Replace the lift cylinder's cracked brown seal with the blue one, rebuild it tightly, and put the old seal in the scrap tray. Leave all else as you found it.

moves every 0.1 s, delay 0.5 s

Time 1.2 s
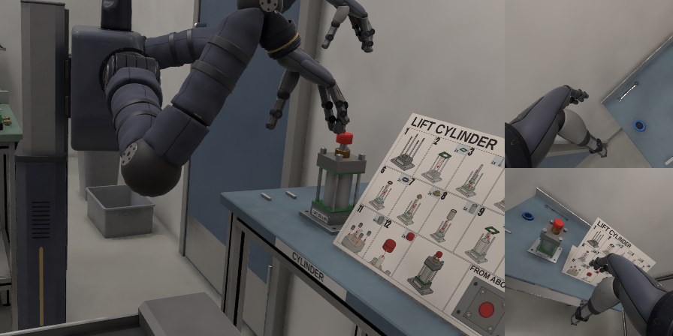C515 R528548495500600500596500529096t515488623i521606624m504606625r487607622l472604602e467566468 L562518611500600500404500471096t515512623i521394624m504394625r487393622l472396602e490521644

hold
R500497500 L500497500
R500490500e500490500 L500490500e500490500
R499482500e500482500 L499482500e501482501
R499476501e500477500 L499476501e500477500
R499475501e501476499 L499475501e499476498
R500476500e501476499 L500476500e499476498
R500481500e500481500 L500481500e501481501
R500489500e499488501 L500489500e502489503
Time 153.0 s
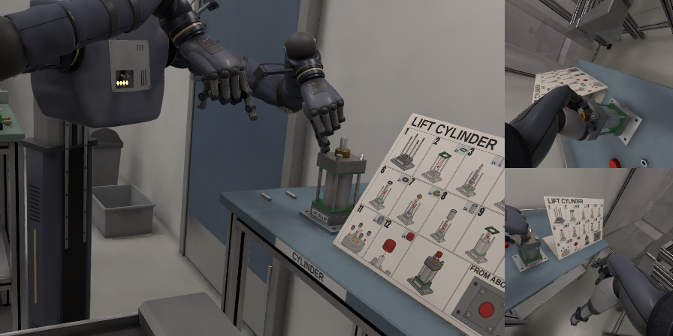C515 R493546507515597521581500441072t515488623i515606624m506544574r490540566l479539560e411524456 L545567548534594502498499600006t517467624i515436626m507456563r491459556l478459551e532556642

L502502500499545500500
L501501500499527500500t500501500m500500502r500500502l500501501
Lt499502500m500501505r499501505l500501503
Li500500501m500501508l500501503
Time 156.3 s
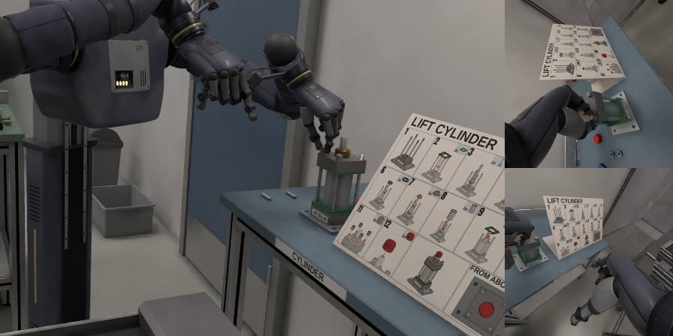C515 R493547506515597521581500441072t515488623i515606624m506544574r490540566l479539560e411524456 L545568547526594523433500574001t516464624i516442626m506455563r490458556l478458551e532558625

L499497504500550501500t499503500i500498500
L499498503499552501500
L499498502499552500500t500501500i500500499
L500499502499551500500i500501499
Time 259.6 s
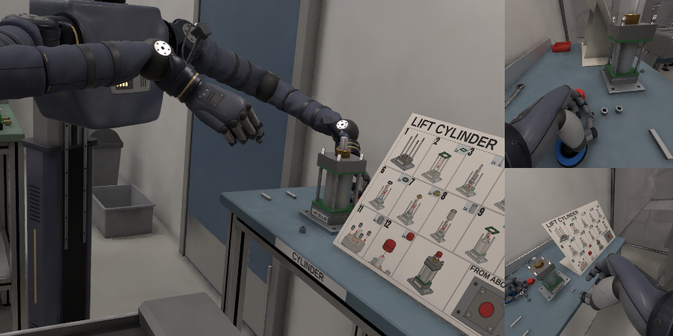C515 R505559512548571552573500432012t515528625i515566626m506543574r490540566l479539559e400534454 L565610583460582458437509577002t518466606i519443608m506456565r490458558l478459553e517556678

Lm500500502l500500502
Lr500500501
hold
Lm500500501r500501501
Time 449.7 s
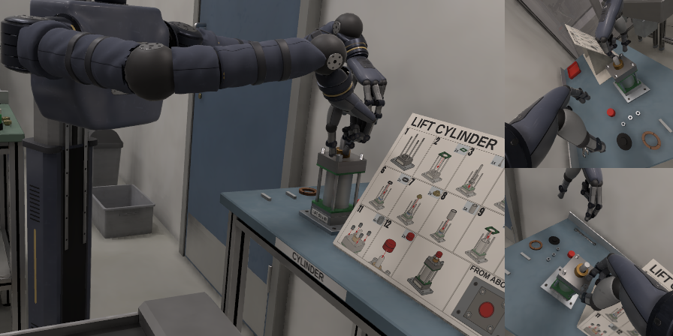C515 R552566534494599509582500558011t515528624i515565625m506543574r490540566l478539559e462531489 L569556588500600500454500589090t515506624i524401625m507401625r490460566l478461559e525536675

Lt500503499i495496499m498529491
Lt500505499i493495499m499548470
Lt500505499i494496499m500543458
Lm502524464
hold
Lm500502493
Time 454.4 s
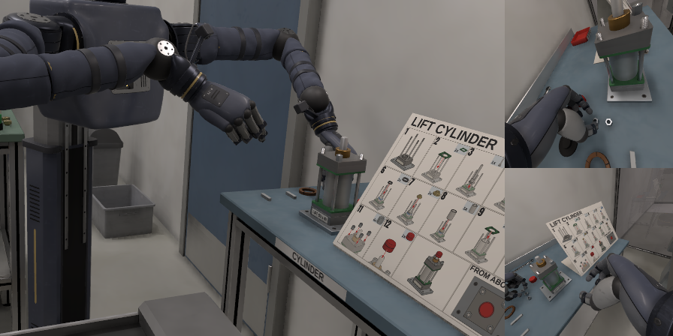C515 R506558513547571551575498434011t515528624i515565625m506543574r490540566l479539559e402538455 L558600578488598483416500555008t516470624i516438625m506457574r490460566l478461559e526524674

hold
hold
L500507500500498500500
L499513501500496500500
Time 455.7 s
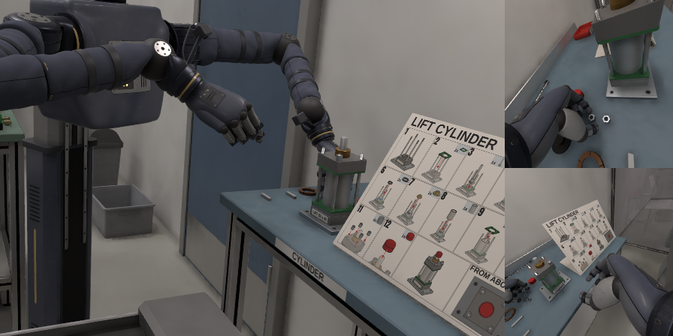C515 R505559512548571552573500432011t515528624i515565625m506543574r490540566l479539559e401539455 L559606579490598482414500550012t515472625i516434626m506456574r490460567l478461559e527527673

Lt500495500i501506500
Lt500497499i500504499r500500499
Lt501491497i501509496m500500498r500500498l501500499
Lt501486495i502514494m500500497r500500497l501500497
Lt502485494i503514494m500500497r500500497
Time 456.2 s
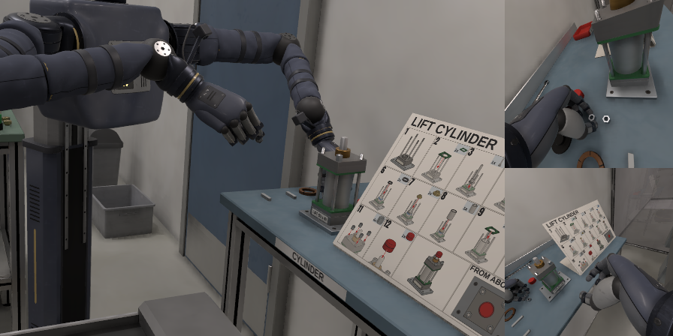C515 R505559512548571552573500432011t515528624i515565625m506543574r490540566l479539559e401539455 L559606579490598482414500550004t515467625i516440626m506456574r490460567l478461559e527527673

Lt502484495i503515495m500500497r500500497l501500497
Lt502485495m500500497r500500497
Lm500500497r500500497l500500498
Lm500500497r500500497l500500498
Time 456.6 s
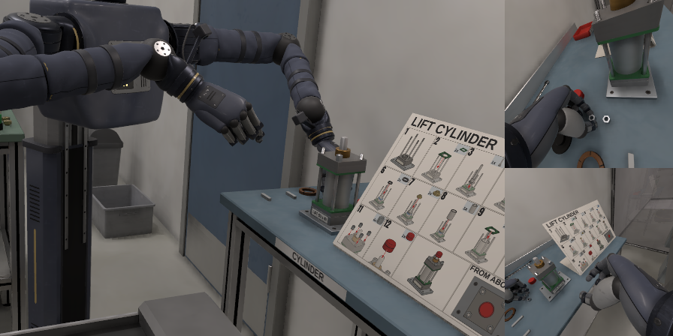C515 R505559512548571552573500432011t515528624i515565625m506543574r490540566l479539559e401539455 L559606579490598482414500550002t515466625i516442626m506456574r490460565l479461559e527527673

L500495500
L500487500i501515494m500500497r500499497l500499498
L500474500
L499461500m500500497l500499498
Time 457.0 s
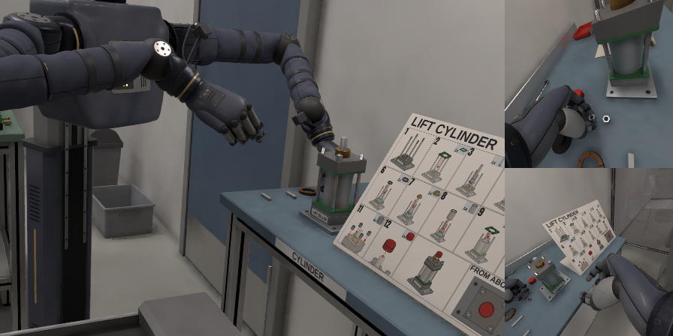C515 R505559512548571552573500432011t515528624i515565625m506543574r490540566l479539559e401539455 L559606579490598482414500550001t515465624i517442626m506456570r490460562l479461555e527527673

L499453501e493484510
L499451500m500500497r500499499l500499499e494483507
L500451499501499501500
L500452497501496501500
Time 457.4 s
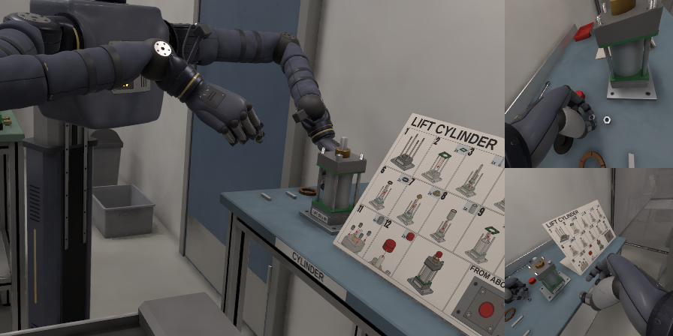C515 R505559512548571552573500432011t515528624i515565625m506543574r490540566l479539559e401539455 L559603579490598482414500550001t515465624i517442626m506456567r490460559l479460553e527526673

L500458491500488500500r499499499
L498468483500476500500
L498479478500468500500e516476459
L498488475500465500500e517475450
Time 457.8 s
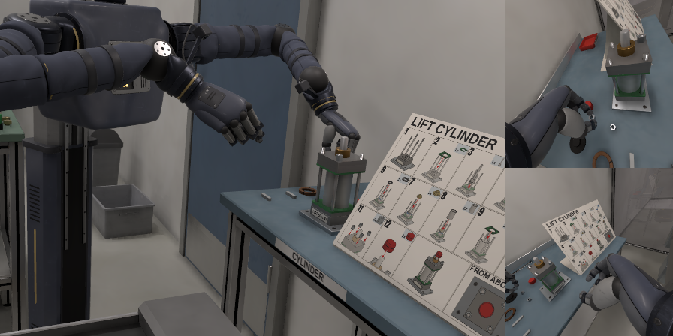C515 R505559512548571552573500432011t515528624i515565625m506543574r490540566l479539559e401539455 L558584579490598482414501550001t515465624i516442626m506455564r490459557l478459551e524520677

L498494475500465500500e515478443
L498496475501465500500e512481439
L498497476501465500500e508486438
L497497475500465500500e503489437
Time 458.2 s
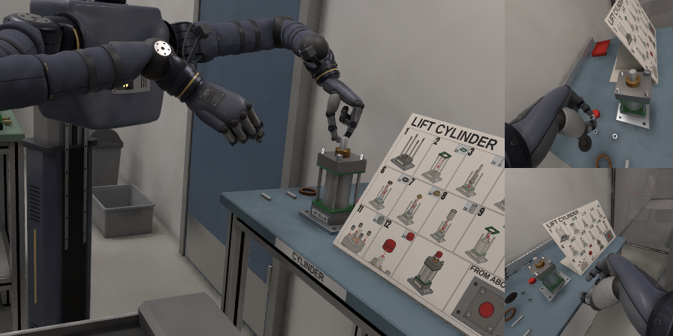C515 R505559513548571552573500432011t515528624i515565625m506543574r490540566l479539559e401539455 L558565574494598480404500527001t515465624i516442626m506455563r490458556l478459551e527511668

L498498478500468500500
L498499482501474500500
L499503488501483500500
L500506495500493500500
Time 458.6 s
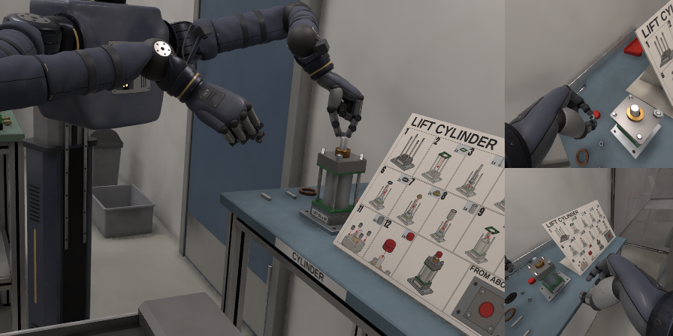C515 R505559512548571552573500432011t515528624i515565625m506543574r490540566l479539559e401539455 L558563564504598479402500481001t515465624i516442626m506455563r490458556l478459551e533504650

L500506500
hold
L500500501500500499500
hold
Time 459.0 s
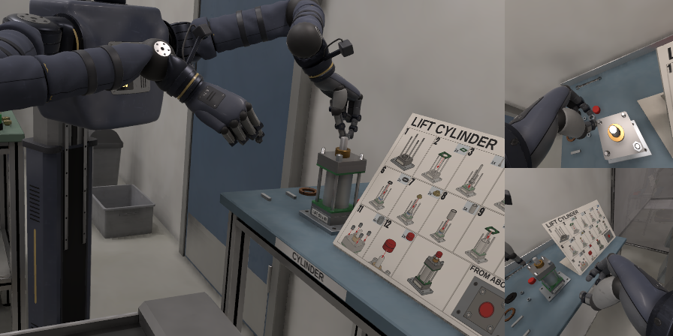C515 R505559512548571552573500432011t515528624i515565625m506543574r490540566l479539559e401539455 L558562554513598484423500436001t515465624i516442626m506455563r490458556l478459551e534502623

L500500500500500500500
L500500500
hold
hold
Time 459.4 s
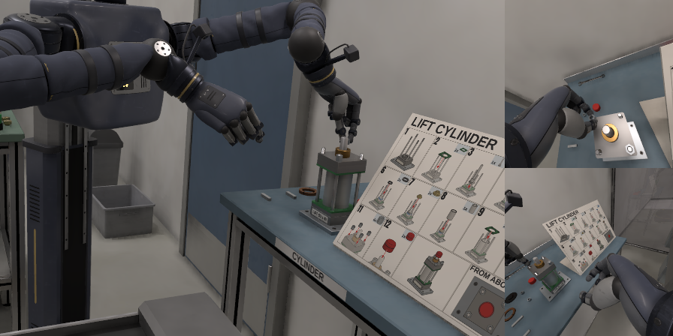C515 R505559512548571552573500432011t515528624i515565625m506543574r490540566l479539559e401539455 L558564554514598485426500433001t515465624i516442626m506455563r490458556l478459551e534503623

L500502499
L500505499
L500506499
L500505500
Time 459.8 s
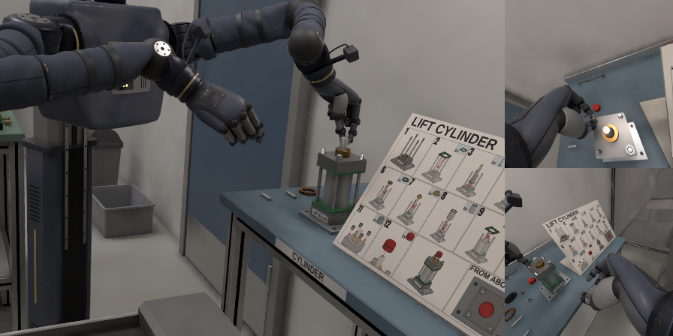C515 R505559512548571552573500432011t515528624i515565625m506543574r490540566l479539559e401539455 L558564554514598485426500433001t515465624i516442626m506455563r490458556l478459551e534503623

L499505501
L499506500
L500504500
L500502500
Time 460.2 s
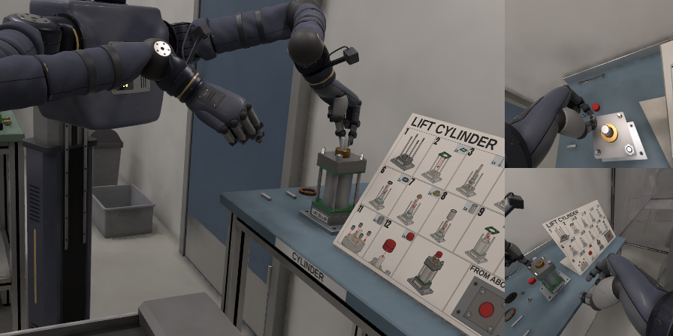C515 R505559512548571552573500432011t515528624i515565625m506543574r490540566l479539559e401539455 L558565553514598485426500433001t515465624i516442626m506455563r490458556l478459551e534504622

hold
hold
L501500500500512500500
L502500500500525500500e502498524
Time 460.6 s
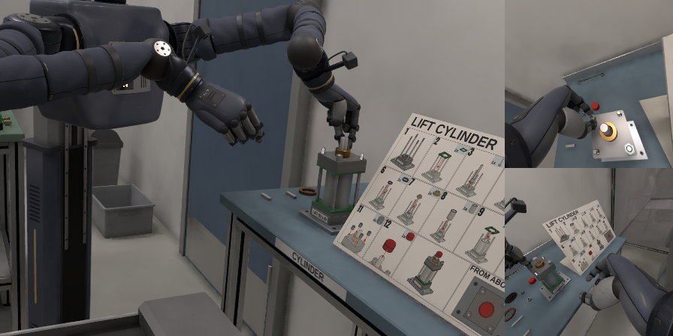C515 R505559512548571552573500432011t515528624i515565625m506543574r490540566l479539559e401539455 L558567554514598485426500433001t515465624i516442626m506455563r490458556l478459551e535504622

L502500501499536500500t504486495m500499500r500499500
L502500501499545500500e501503548
L502500500500549500500
L501501499500550500500e497510547
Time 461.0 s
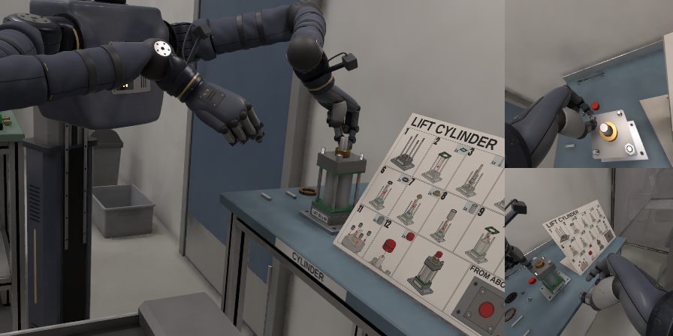C515 R505559512548571552573500432011t515528624i515565625m506543574r490540566l479539559e401539455 L558568554513598484421500438001t514465624i516442626m506455563r490458556l478459551e535505624

L501501499499548500500
L500500499499545500500e495507530
L500500498500541500500
L500500498500538500500
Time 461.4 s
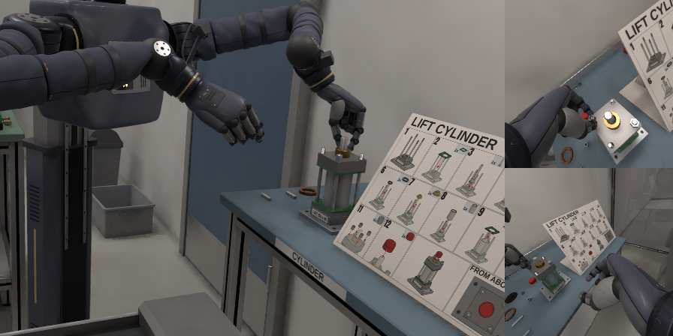C515 R505559512548571552573500432011t515528624i515565625m506543574r490540566l479539559e401539455 L558568554502598480401500487002t516465624i516442626m506455562r490457556l478458551e535505637

L499500498499536500500
L499500498499536500500
L499501498500536500500e506526493
L499500499500533500500e507533489
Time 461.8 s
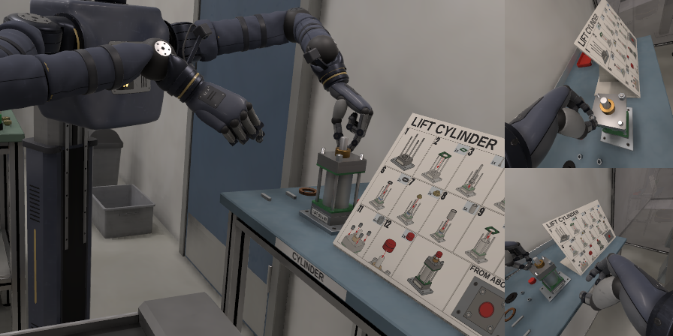C515 R505559512548571552573500432011t515528624i515565625m506543574r490540566l479539559e401539455 L559568554487598484420500560001t516465624i516442626m506455563r490457556l478458551e532509656

L498500499499520500500
L498501500500507500500
hold
Lt501485496
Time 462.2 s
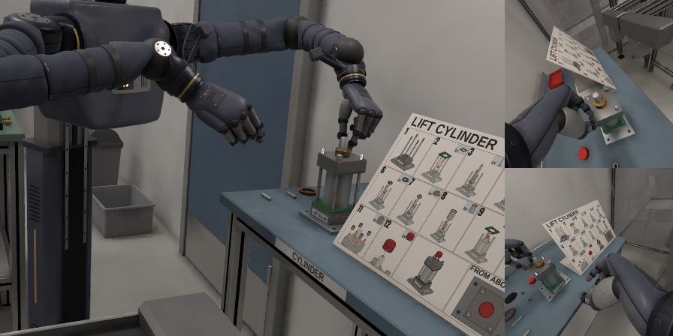C515 R505559512548571552573500432011t515528624i515565625m506543574r490540566l479539559e401539455 L559568554481598491456500590002t516465624i516442626m506455563r490457556l478458551e533514656

L498500500500497500500t501490497i502510497
L498499501500487500500t501497499i501503499
L498498501501476500500t501501500i500499500
L498497501501468500500t501502500i499498500
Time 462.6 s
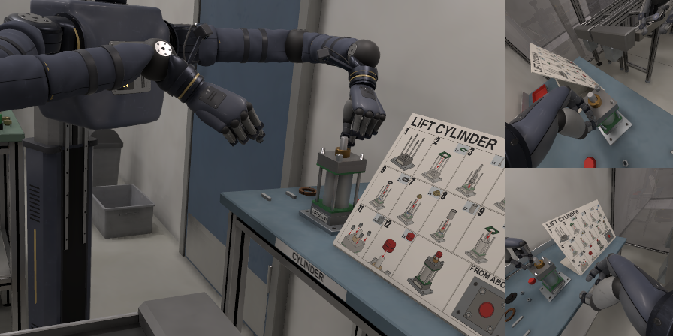C515 R505559512548571552573500432011t515528624i515565625m506543574r490540566l479539559e401539455 L559568553480598495479501598002t516465624i516442625m506455563r490457556l478458551e535523653

L499496501501463500500t501503500i499497500
L499496501500461499500t501503500i500497500
L499498502500459499500
L499500501500458500500t500501500
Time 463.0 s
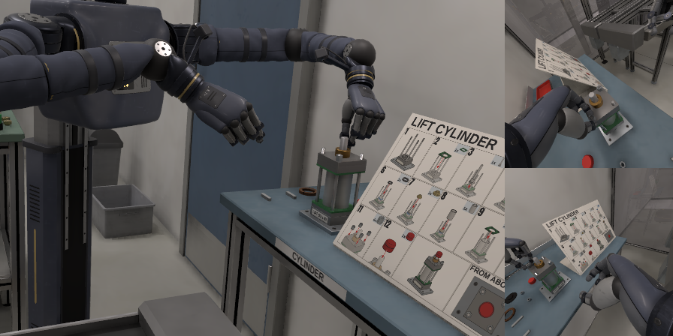C515 R505559512548571552573500432011t515528624i515565625m506543574r490540566l479539559e401539455 L559568554480598493467500594003t515466624i516441626m506455563r490457556l478458551e535522655

L499500500500454500500i500499500m500500502r500501502l500501501
L499500500501451500500m500501503l500501503
L499500499501450500500t499501500m500502507r500502506e505489453
L499502499501450500500m500501504r500501504l501501505
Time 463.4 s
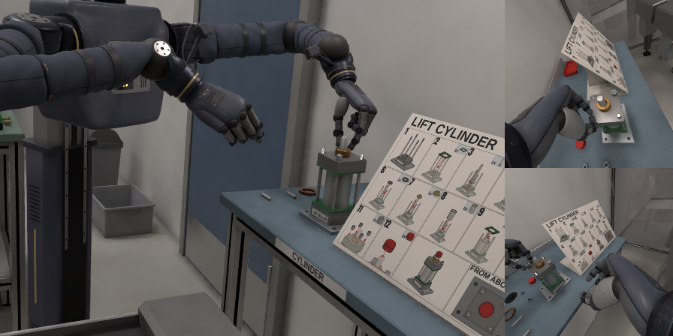C515 R505559512548571552573500432011t515528624i515565625m506543574r490540566l479539559e401539455 L558566554488598483417500556008t516469624i516437626m506455563r490457556l478458551e533516657

L498502500501450500500i499500499m500501507
L498503500501454500500m500500505r500500502l500500503e498499451
L499502500502472500500m500500505r500500502l500500502
Lr500500502
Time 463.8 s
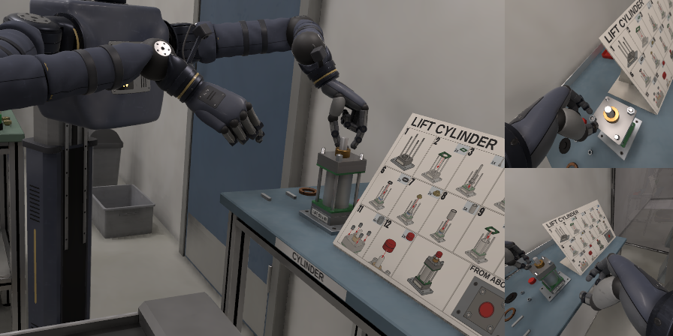C515 R505559512548571552573500432011t515528624i515565625m506543574r490540566l479539559e401539455 L558566554502598478401499489009t516470624i516436626m506456566r490459559l478460553e536512642

Lr500500502
Lr500500502l501500501
hold
L499500499500500500500
